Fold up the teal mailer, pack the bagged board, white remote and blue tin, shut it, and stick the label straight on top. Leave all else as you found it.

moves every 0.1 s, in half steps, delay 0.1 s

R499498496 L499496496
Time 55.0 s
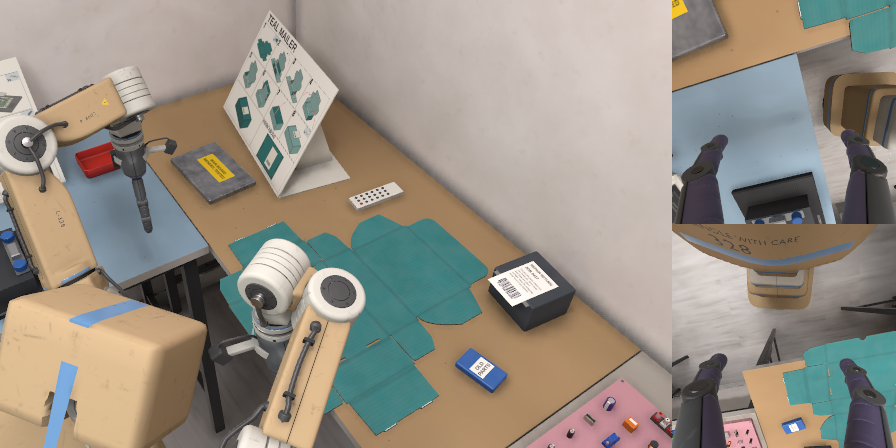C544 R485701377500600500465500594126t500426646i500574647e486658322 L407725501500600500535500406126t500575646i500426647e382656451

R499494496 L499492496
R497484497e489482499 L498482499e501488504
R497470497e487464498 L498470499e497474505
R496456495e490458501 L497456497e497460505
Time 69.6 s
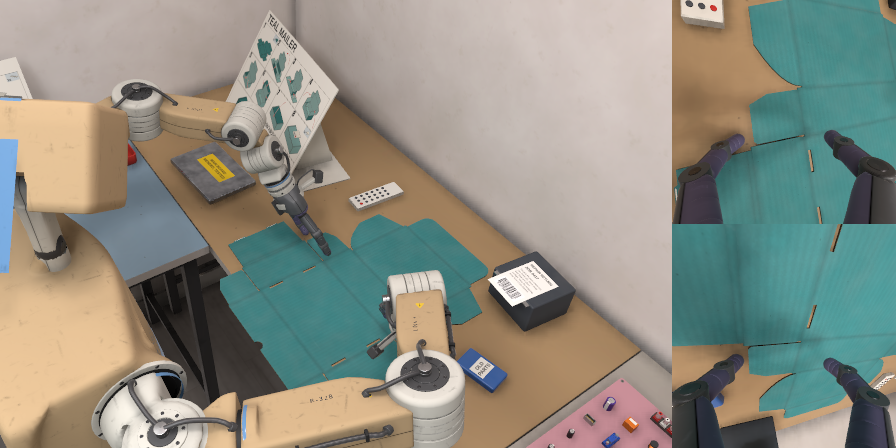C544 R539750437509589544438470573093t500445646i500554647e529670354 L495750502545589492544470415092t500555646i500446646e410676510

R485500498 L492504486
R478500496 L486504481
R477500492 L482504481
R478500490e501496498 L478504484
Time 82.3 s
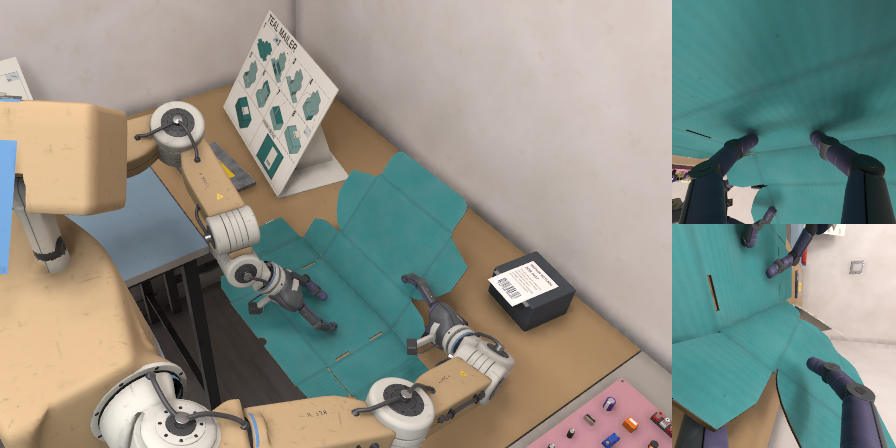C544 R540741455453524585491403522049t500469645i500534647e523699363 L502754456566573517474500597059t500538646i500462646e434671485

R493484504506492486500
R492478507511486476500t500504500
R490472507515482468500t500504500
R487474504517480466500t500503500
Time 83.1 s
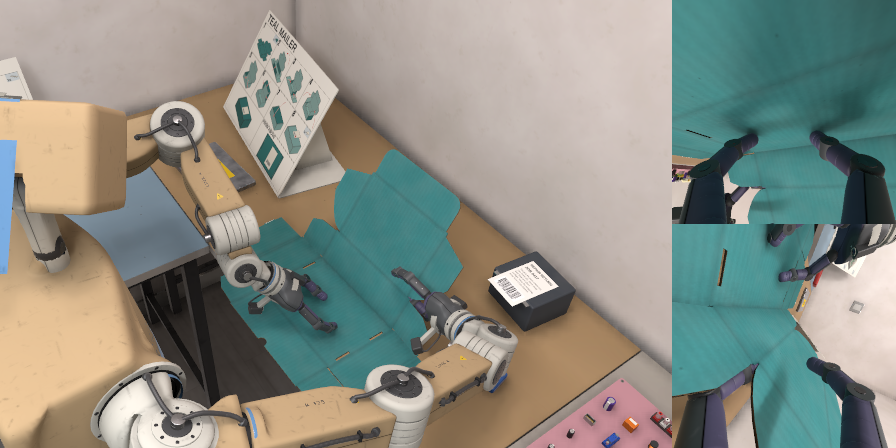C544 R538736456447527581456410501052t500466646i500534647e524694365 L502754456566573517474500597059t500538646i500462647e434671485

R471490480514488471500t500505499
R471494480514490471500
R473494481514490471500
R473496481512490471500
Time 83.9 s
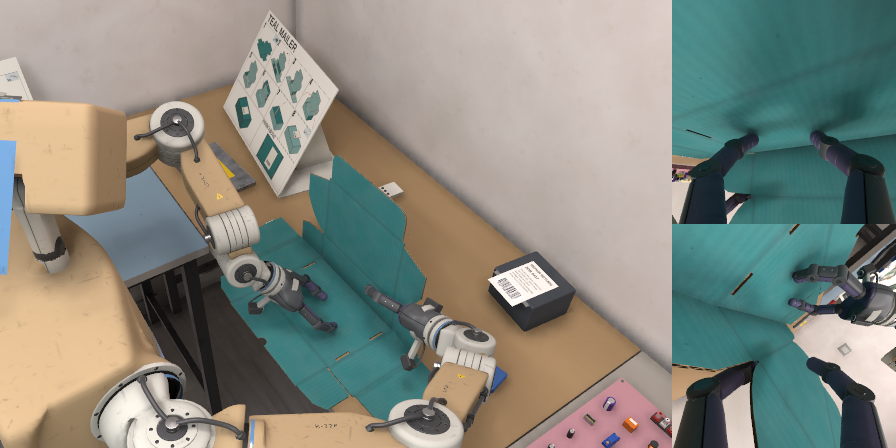C544 R527734449448533579425439476052t500465646i500534647e529686347 L502754456566573517474500597059t500538646i500463647e434671485

R471510480515494474500
R470510478514496477500
R472512477512496478500 Li500499501
R471514480509498483500
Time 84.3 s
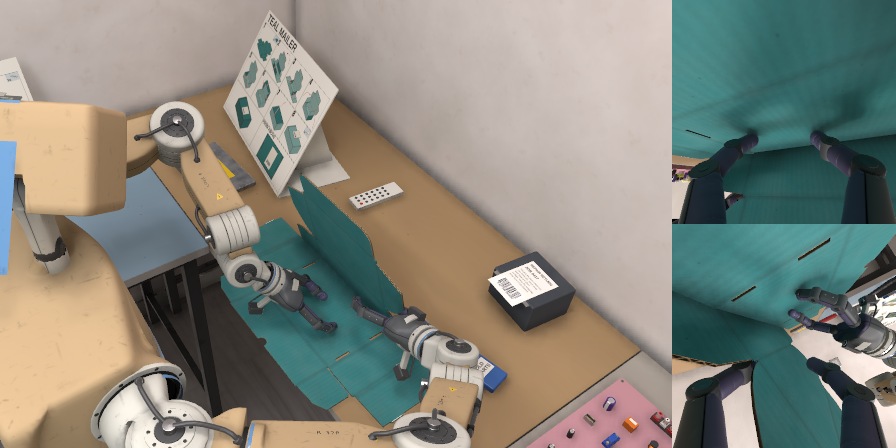C544 R522736445452534581416457468053t500465646i500534647e530684341 L502754456566573517474500597059t500538646i500463646e434671485

R474516483505502488500
R474518483502504493500 L494516500
R476520484502506493500
R481516487 Lt500501501
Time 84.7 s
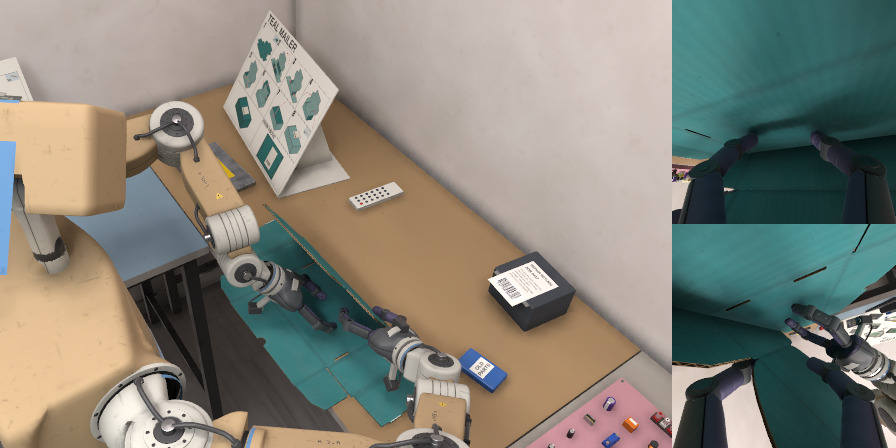C544 R517739442456534583412468466052t500466646i500534647e530684336 L502754456566574517475501597059t500539646i500462646e434671485

R484514490499504498500
R490508495499502498500
Rt500503500 Lt500501501
hold
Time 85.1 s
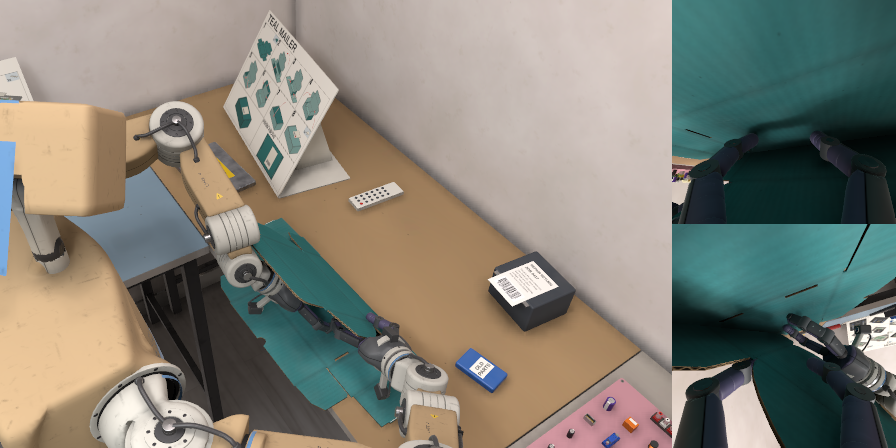C544 R515741440459534585410471468052t500466646i500534647e530685334 L502754456566574517475500597059t500539646i500463646e434671485

hold
Lt500501501
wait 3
Li500498501
hold
hold
Rt500503500
hold
R498502499
R500502500497500503500
R503498503
R511490509495498506500
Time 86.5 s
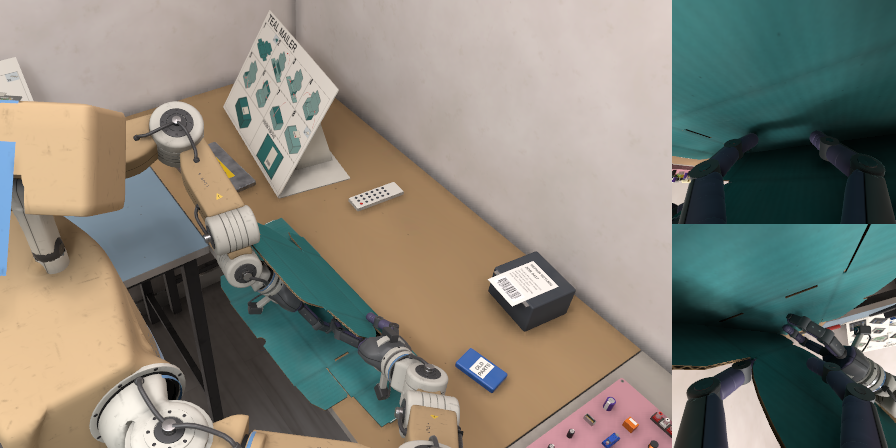C544 R515741440459534585410471468052t500466646i500534647e530685334 L501754456566574517474500597059t500538646i500462647e434671485

R524480518494498508500t500502499
R532476524493496511500t500501499
R535478525493496512500t500499500
R533484526492498515500
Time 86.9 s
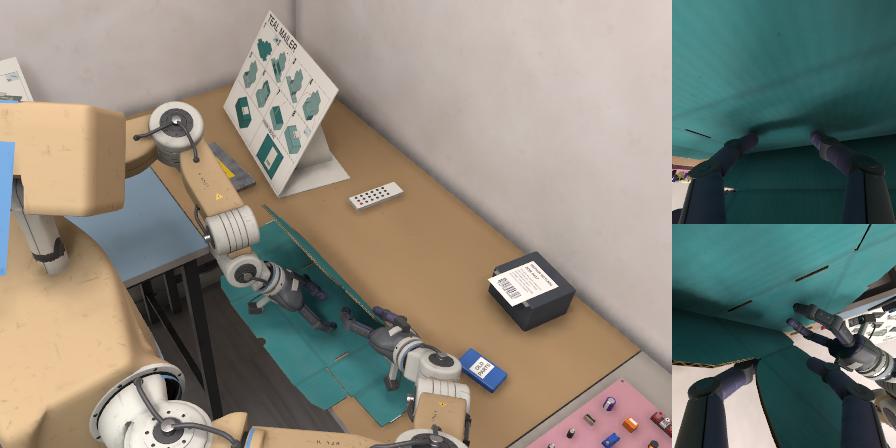C544 R521738444454534582413464467050t500468645i500534647e530684340 L501754456566574517474500597059t500538646i500462647e434671485

R533492526489502518500t500499500
R531494526489504518500t500499500
R525496522491504517500t500499500
R517498514493504511500t500499500
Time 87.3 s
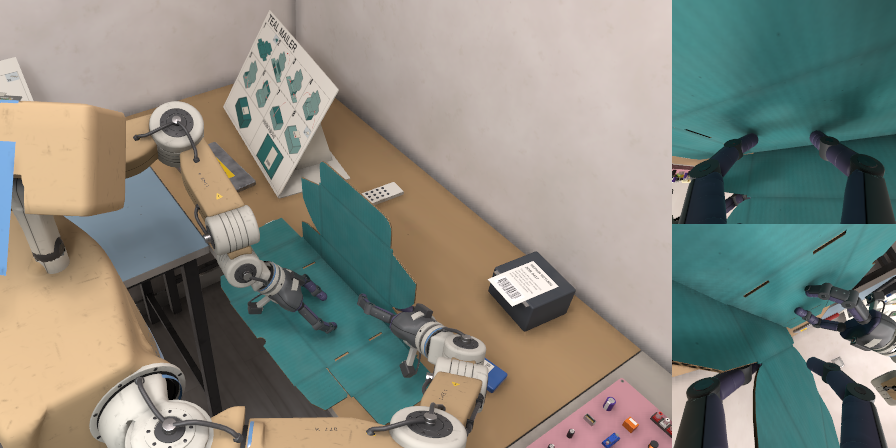C544 R528736449451534580418451470052t500466646i500534647e529686348 L501754456565574517474500597059t500538646i500462647e434671485

hold
hold
R498498501500500500500
hold
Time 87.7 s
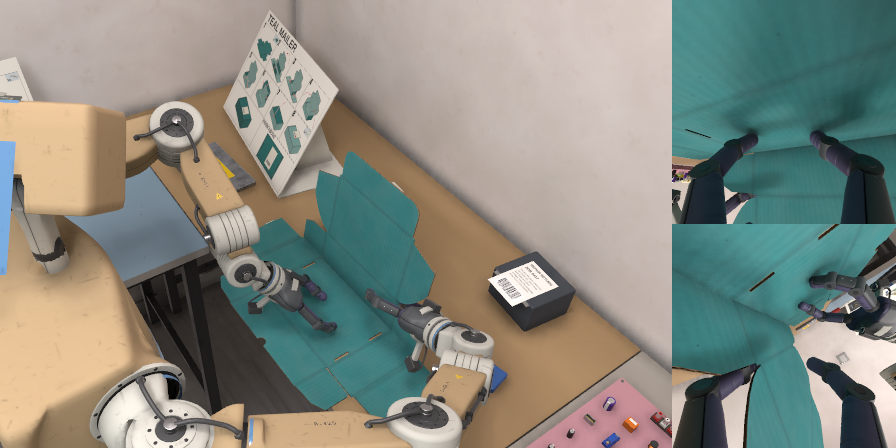C544 R529736450450534580420447473053t500465646i500534647e529687349 L501754456566574517474500597059t500538646i500462647e434671485

Lt500502500
hold
hold
R498498501t500500501
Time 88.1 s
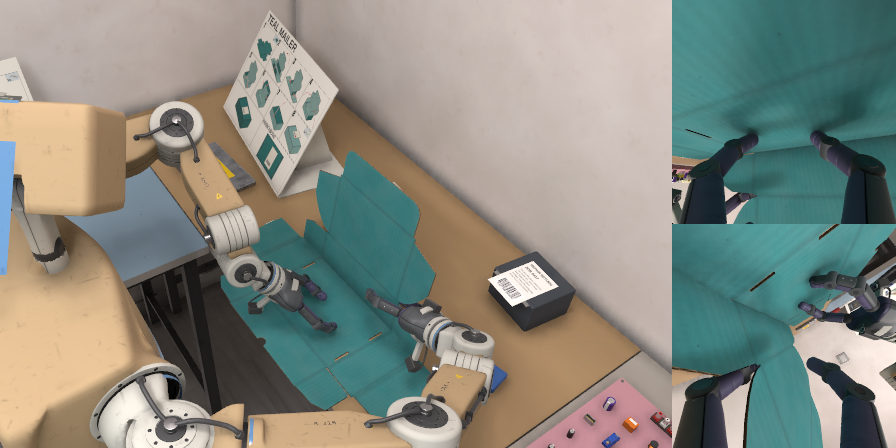C544 R529736450450534580420447472053t500465646i500534647e529687349 L502754456566574517475501597059t500539646i500463647e434671485

hold
R498498501 Lt500501501
R498498501
hold
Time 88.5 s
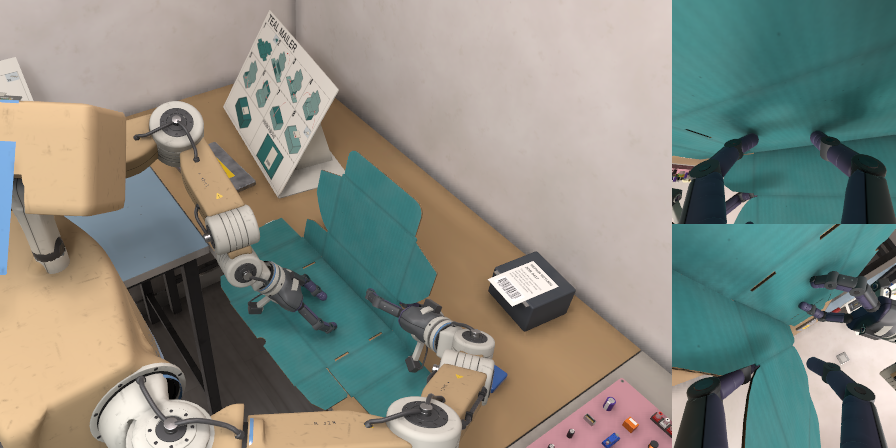C544 R530736450450534580420447472053t500464647i500534647e529687349 L502754456566574517475501597059t500538646i500462647e434671485

Rt500501499
R501500502499500502500
R509504503496502507500
R518510505494504514500
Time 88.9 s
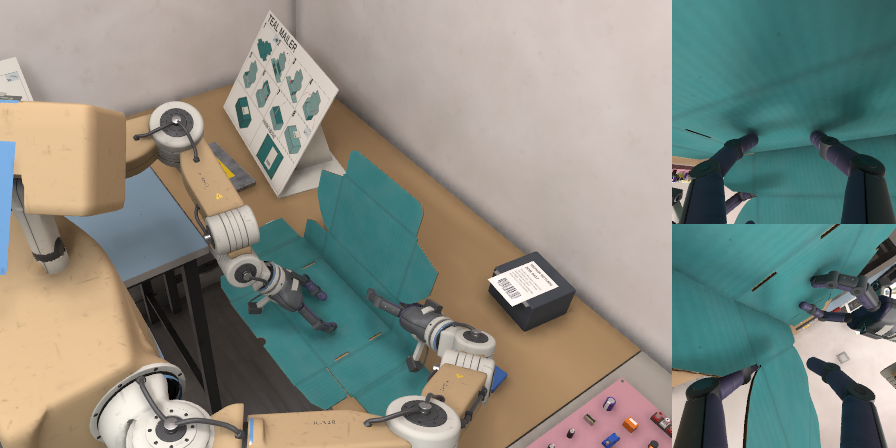C544 R530737450450534579420446473053t500465646i500534647e529687350 L502754456566574517475500597059t500538646i500462647e434671485

R529516506490506522500 L496510499
R533516505488508522500 L496502499
R529508498489508520500 L496492501
R528502483490506516500 L491476499e498478501
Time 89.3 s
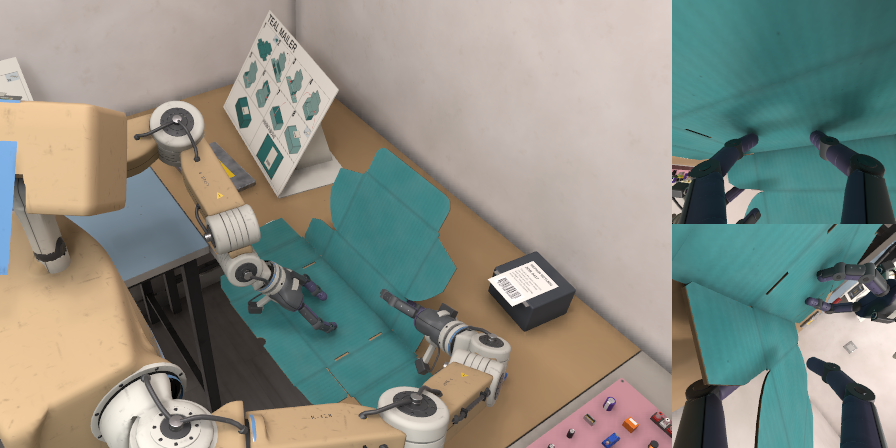C544 R537741451448532579429432482052t500465646i500534647e526693357 L501754456565574516475501597060t500539647i500462647e434671485

R531496463491504511500 L484458495i500499500
R536492447491504505500 L471448488t500499499i500501499
R541492437492504502500 L459444483
R540490438492502502500 L450450482502502501500
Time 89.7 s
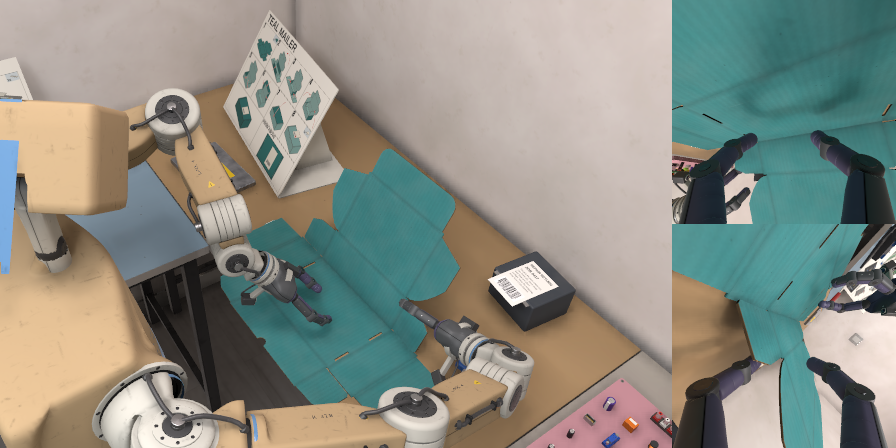C544 R545740443449534579433427487052t500465646i500534647e527693356 L498746455565574516475501597060t500539646i500462647e433665485

R530488449490502503500 L449470484504504501500
R513484467487504504500 L448488489507512504500
R488478474481508506500 L446496494516526505500
R463472474473512506500 L443498499526542509500
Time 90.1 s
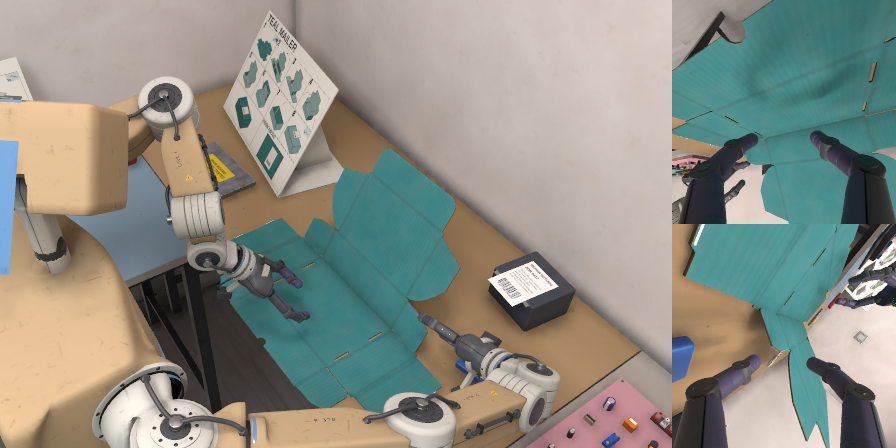C544 R551738434450538578435424496052t500465646i500534647e528690353 L487740452565575515482496598059t500538646i500462647e432659484

R442468468469514507500 L442500503533556513500e474484533
R438470467467514508500 L445500506538566516500e467484542
R446476473465514509500e498438461 L450500507543576518500
R455484491464514507500 L457498505545580518500
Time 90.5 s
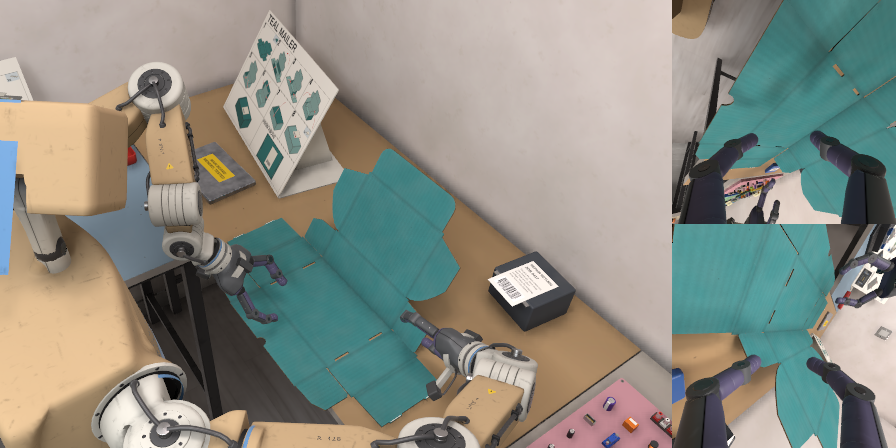C544 R540733427455552573440422519052t500465646i500534647e530676336 L476741452562578507525472593059t500538646i500462646e428655490

R459490517466514504500 L463498501548582519500
R455496539467514502500 L469500493545580518500
R447498558468516499500 L473500487545578518500
R440498571470514499500 L479502486540568515500
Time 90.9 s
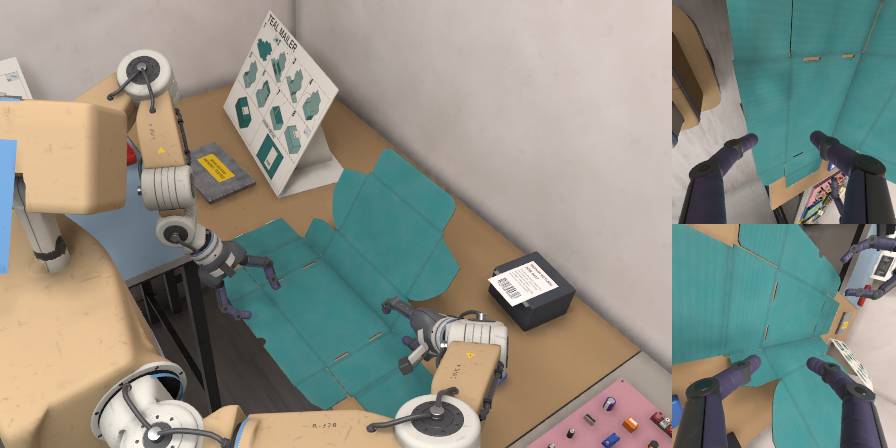C544 R532733432461567563446428544052t500465646i500534647e530667337 L469741451554584500573454550059t500538646i500462646e422653495

R437498576475512499500 L483506484533558513500
R441498574479510500500 L487510485526546511500e512494484
R449502566485508500500 L490512488517530507500
R455510560491504499500 L494516494508516506500
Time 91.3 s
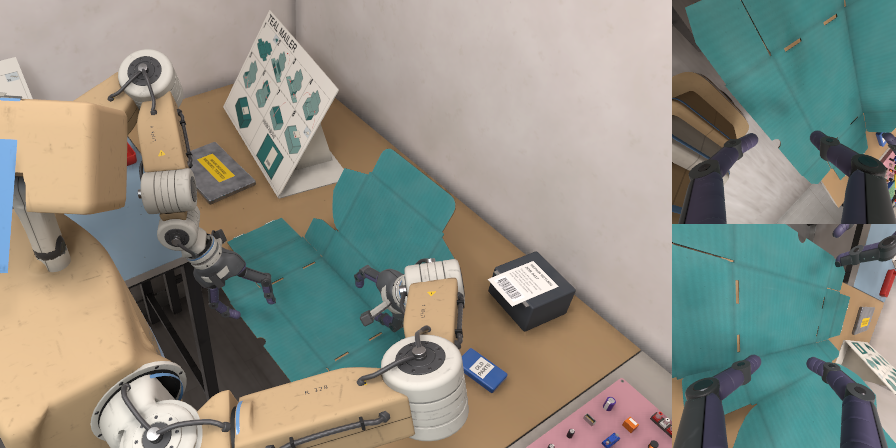C544 R520733447466578553450437560052t500465646i500534647e528663354 L466743448546589500589454507059t500538646i500462646e424651492

R459526558495500497500e477510574 L497522497504506505500
R463540555497498497500 L498526499501500504500
R470546547497498497500 L498522499499500502500
R477540534 L498514499499500502500
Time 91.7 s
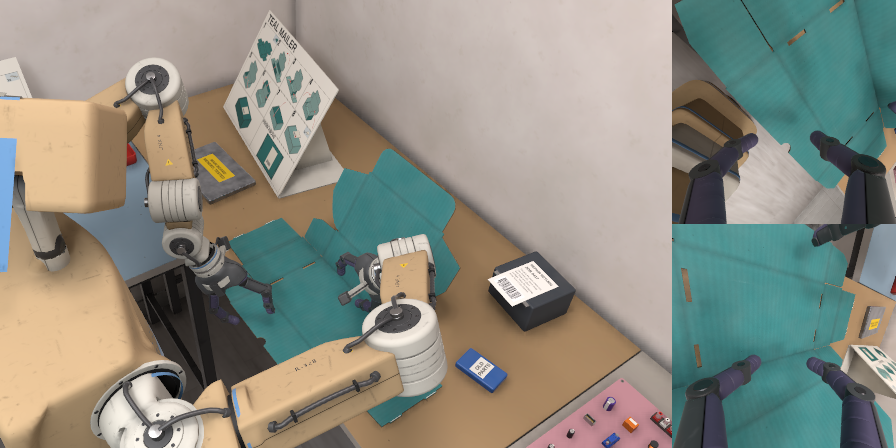C544 R512740459467580550449441563052t500465646i500534647e524664369 L466749448543590501590457502059t500538646i500462646e427654490

R486524521
R492510509
L499498498
hold
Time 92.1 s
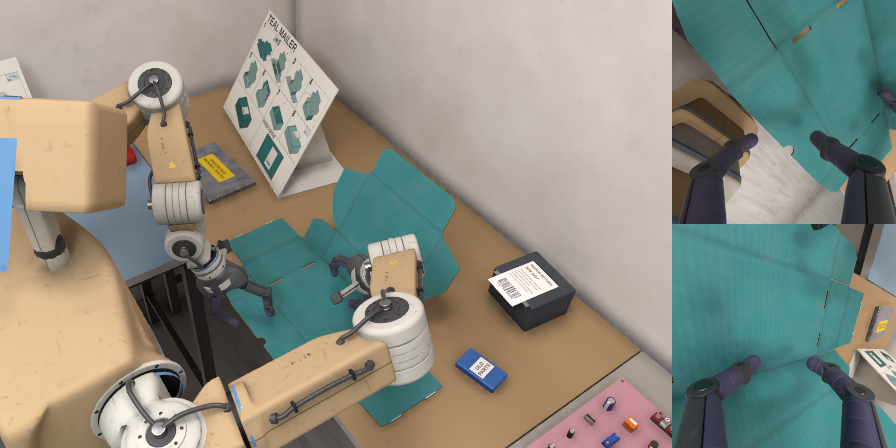C544 R510745463467581549449441563052t500465646i500534647e521669375 L466750448542591500591458502059t500538646i500462646e427656491

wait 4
R499496498
hold
hold
hold
R494506500 L496512501
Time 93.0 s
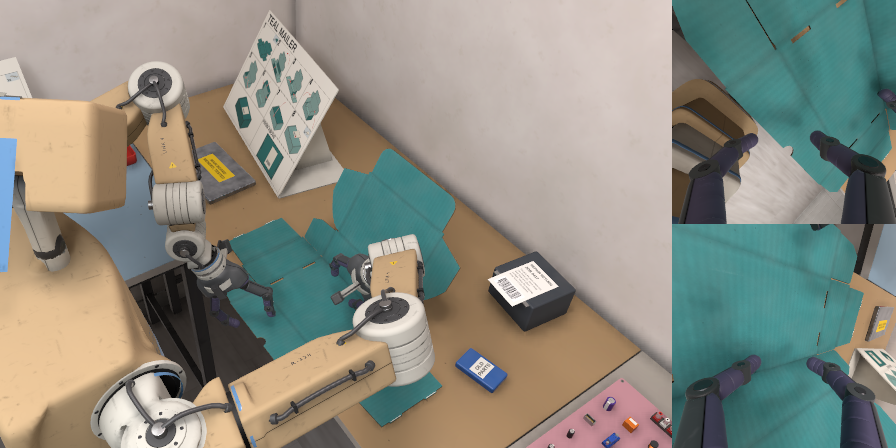C544 R510745463467581549449441563052t500465646i500534647e521669375 L466750448542591500591458502059t500538646i500462646e427656491

R490514503 L497524503502500499500
R491518505 L497528505
R495520504 L502522508
R496520501 L517510514
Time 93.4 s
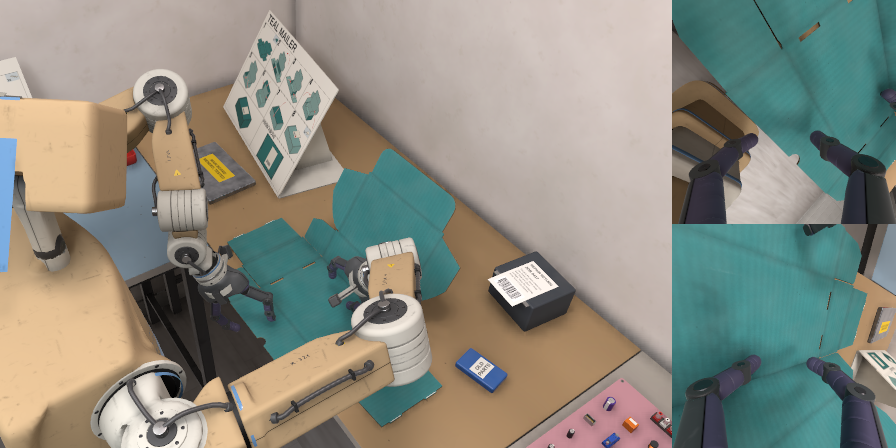C544 R509749464467581549449441563052t500465646i500534647e520671376 L466756449542591501591458502059t500538646i500462646e428661491

R498518499 L528502523
R498514499t500497501 L525494520
R496512499 L515488514499498498500
Rt500492502 L509474510498492499500
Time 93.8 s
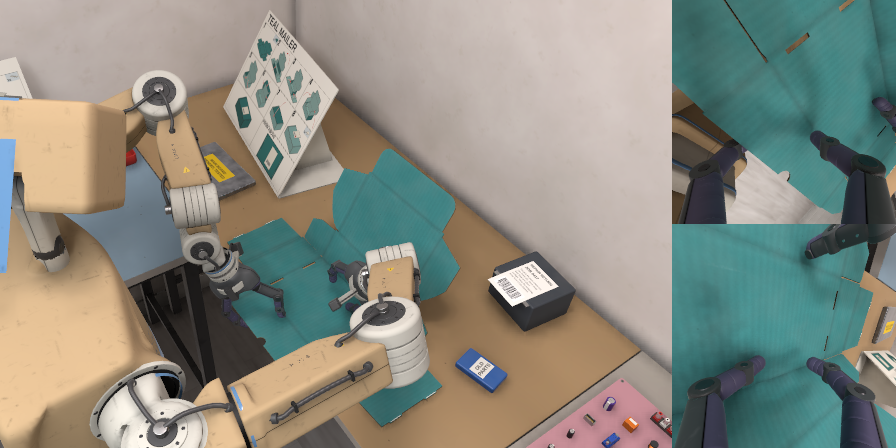C544 R510751464468581549449441563047t500471644i500534647e520672377 L471756453542591501591458502060t500538646i500461646e426662494

Rt500490503 L504460507496488499500i500502500
Rt500488503 L505454509494486500500i500504500
Rt500487503 L508454512491486499500i500506500e480468508
Rt500485503 L513454517491484499500i500507500e480470508
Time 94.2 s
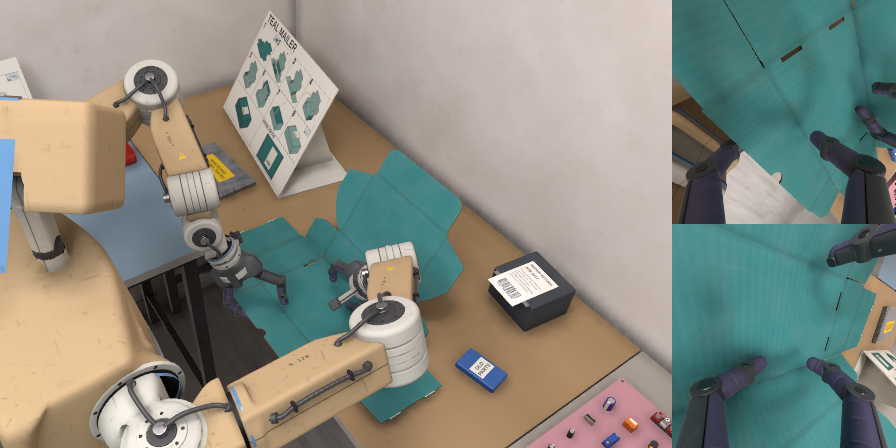C544 R510750464468581549449442563045t500473644i500534647e520672377 L472748455542591501590458513064t500538646i500457647e423656496

Rt500483503 L518456519492482500500i500508500
Rt500481504 L526460523492482500500i500510500
Rt500480504 L531464526492484500500i500511500
Rt500478503 L535474531493484498500i500512499
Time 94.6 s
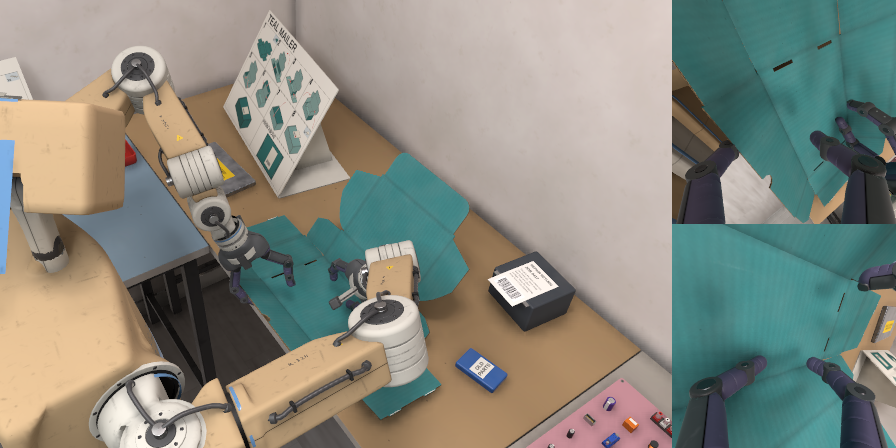C544 R510750464468581549448442563046t500472645i500534647e520672377 L477740460542591501588459526065t500538646i500456647e419652498

Rt500478503 L535482533493482498500i500514499
Rt500477502 L537488533493482498500i500515499
Rt500477502 L537492531494484500500i500516498
Rt500476502 L532496528494484500500i500517498
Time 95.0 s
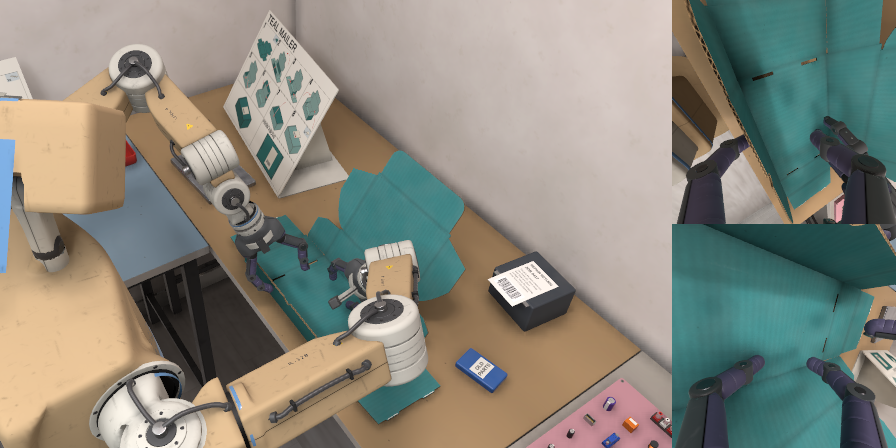C544 R510750465468581550448441562049t500469646i500534647e520672377 L484739466542591501584461538063t500538646i500458647e418653499

Rt500477501 L528500525493486498500
Rt500477501 L523506520495488497500i500514498
Rt500477501 L520510519498490499500
L517512516498490499500
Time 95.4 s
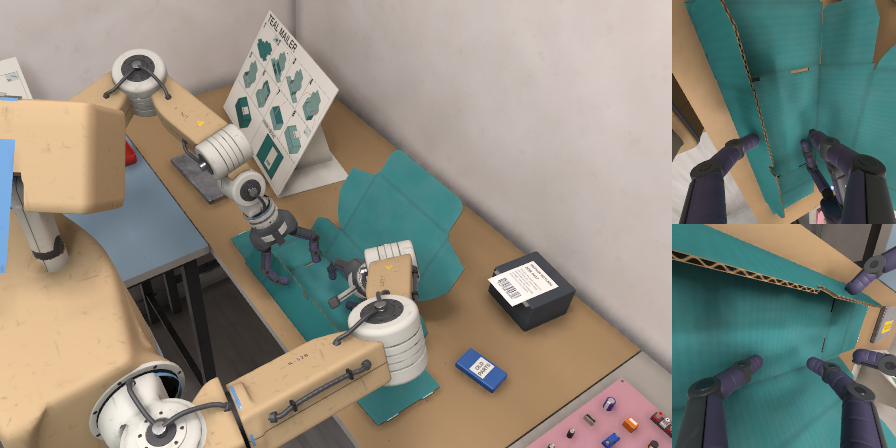C544 R509750465468581550448441562050t500467646i500534647e520672377 L488740470542591501580463546057t500538646i500464646e419655500

L515512514498492499500
L509508508498494499500i500507499
Rt500477500 L506504505i500506500
Li500505500
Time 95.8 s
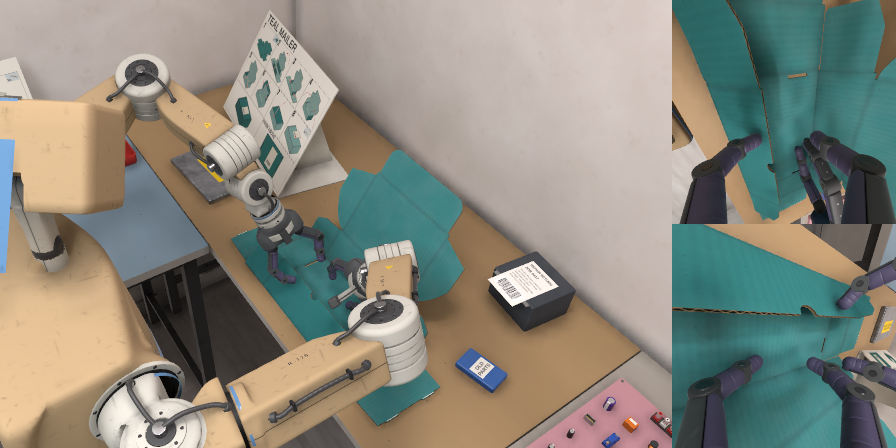C544 R509750465468581550448441562050t500467646i500534647e520672377 L491742473542591500578464551055t500538646i500467646e419658500

Li500505500
Li500504500
hold
Li500503501
Rt500478501 L500502500i500503501
L495498497i500502501
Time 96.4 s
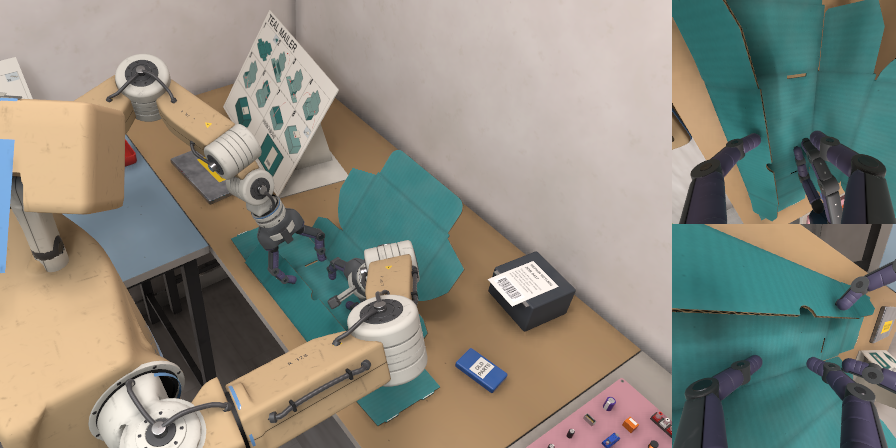C544 R509750465468581550448441562051t500467645i500534647e520672377 L491741473542591500578464551056t500538646i500465646e420658500

L487494491
L473484479i500500501
L457478467i500499501e491476499
L449486463i500498501
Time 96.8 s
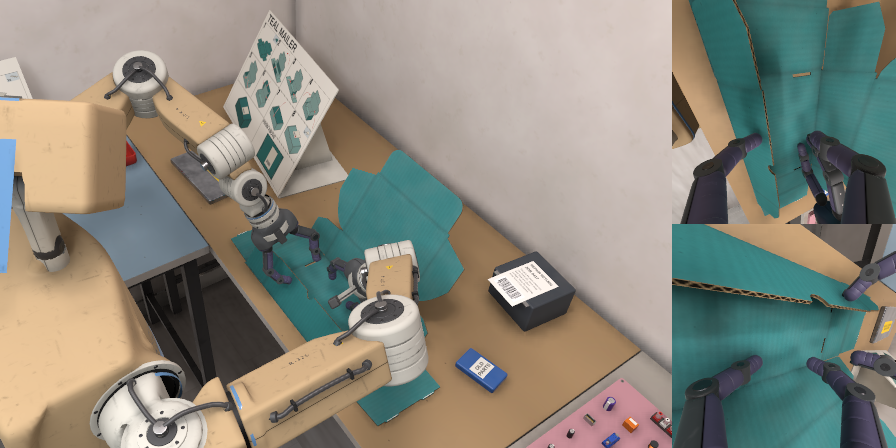C544 R509750465468581550448441562051t500467645i500534647e520672377 L487739470542591501578463551055t500538646i500466647e418656501

L448498466i500498500
L449508470i500498500
L451512477t500503500i500495499
L460510491i500495499
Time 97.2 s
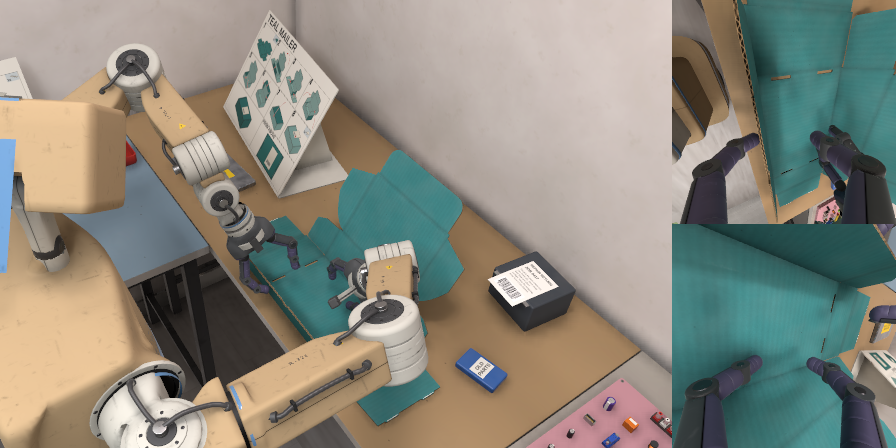C544 R509750465468581550448441562051t500467645i500534647e520672377 L477740464543590501577463551058t500538646i500464647e417653501

Rt500478502 L471502507498498499500
L471496521493498496500i500498500
L464492532486498496500
Rt500478501 L460490541481496493500
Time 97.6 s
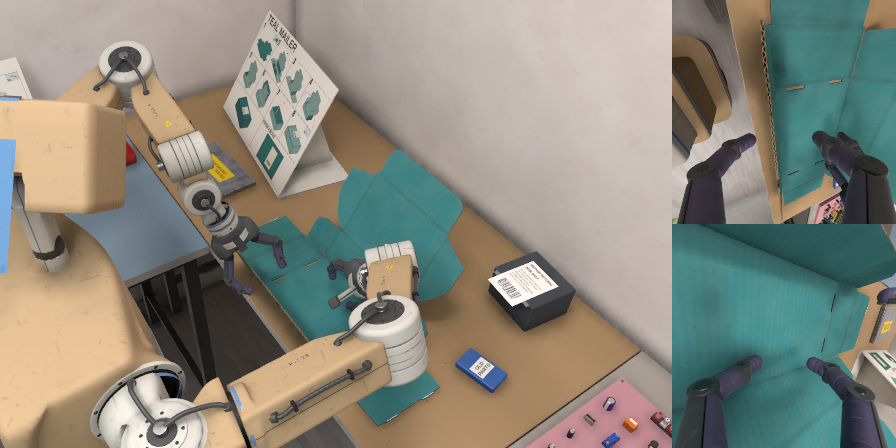C544 R509750465468580550448441562050t500467645i500534647e520672377 L469740468545589497576464554065t500541646i500459647e408656509

L458490546481496491500
Rt500479501 L462490547481496491500e390530550
L466492546479496492500e387530541
L474498546477498494500e405530525
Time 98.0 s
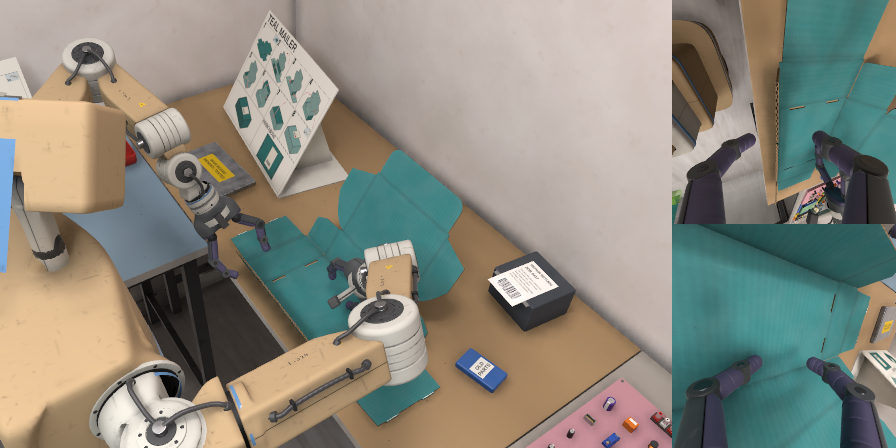C544 R509750465468581550448441562051t500467645i500534647e520672377 L461738478551585486572468562065t500541646i500459647e385662519

R497516490 L477506549477502499500e417534517
L480514550475504499500
L479518548475504499500
L480520544475502501500
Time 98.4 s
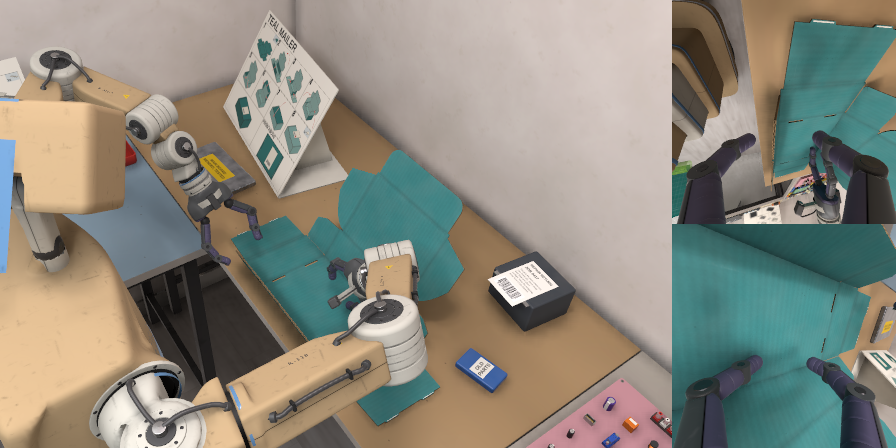C544 R509750465468581550448441562050t500467645i500534647e520672377 L457741487551581472572477565065t500541646i500459647e372667522

L484518536479502500500
L489514524485502500500
L493508512492502500500
hold
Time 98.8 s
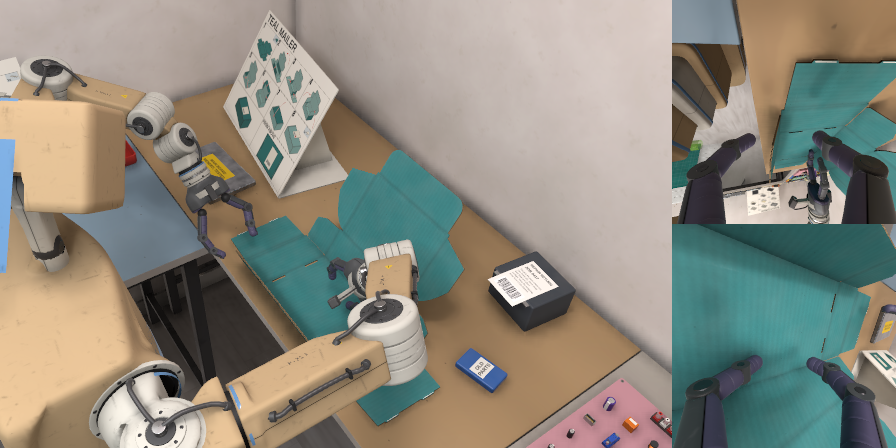C544 R509750465468581550448441562051t500467645i500534647e520672377 L454744494550577460574486566065t500541646i500459647e365672522

hold
hold
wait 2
L503498495
hold
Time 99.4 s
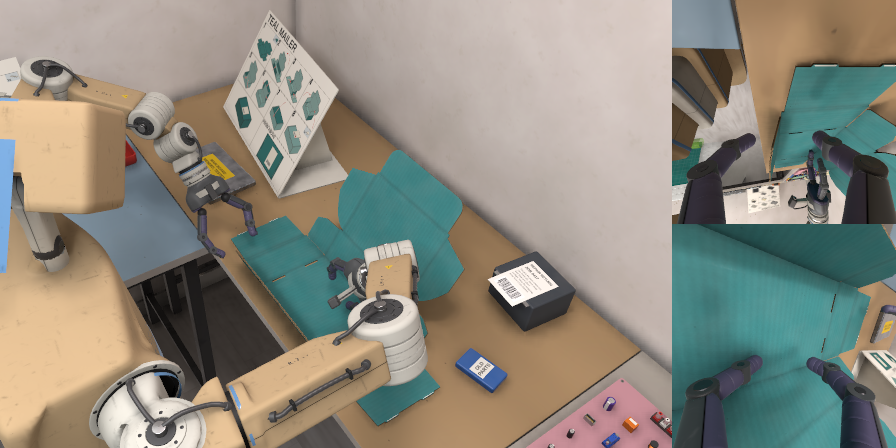C544 R509750465468581550448441562051t500467645i500534647e520672377 L454745494550576460574486566065t500541646i500459647e365672522

hold
hold
L503506497500504506500
L510516497498510513500
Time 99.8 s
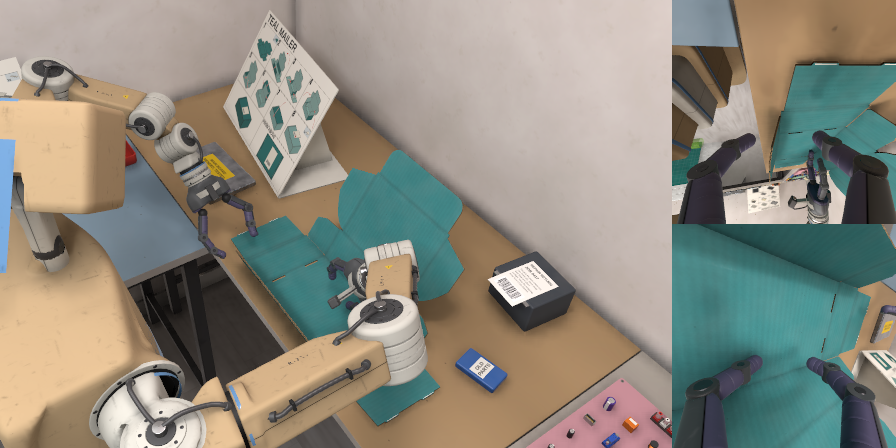C544 R509750465468581550448441562051t500467645i500534647e520672377 L454745494549577459575487565065t500541646i500459647e367672522

Rt500480502 L515526495495516518500
L517526495495518518500
L523516487495512512500
L527502479495506504500
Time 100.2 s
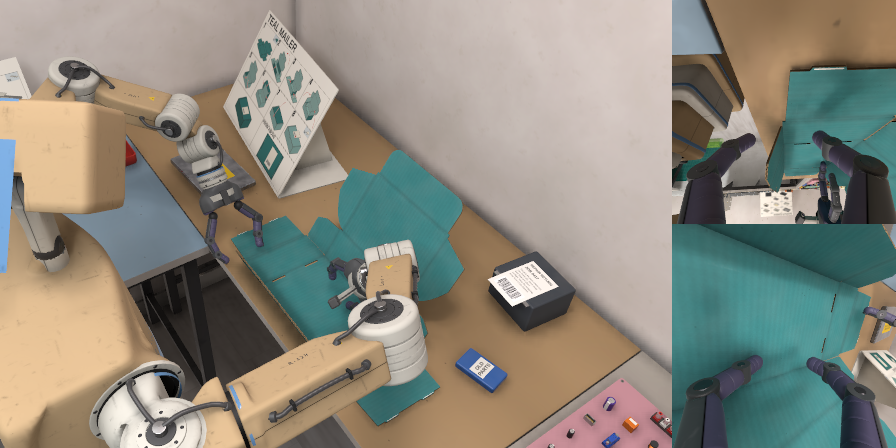C544 R509750465468581550448441562050t500468645i500534647e520672377 L457750493535580452582498557065t500541646i500459647e378672522

L530494476496502499500
L537490483498500499500
L545482503
L553476522
